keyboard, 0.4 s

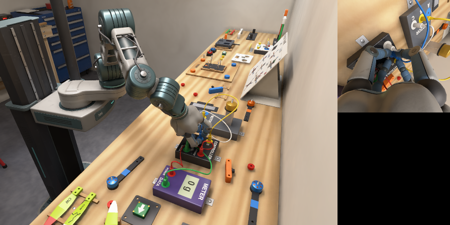R 109 508 627, 45 83 34, 89 -40 -21, 23, tips 0 -22 158, 20 0 157, 0 21 158, -22 0 158. Base. Camera 570, 0 55 84, 100 -1 0

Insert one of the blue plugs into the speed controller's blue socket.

> a4 r14 s3 x1 thumb 0 4 -2 ring 1 0 0
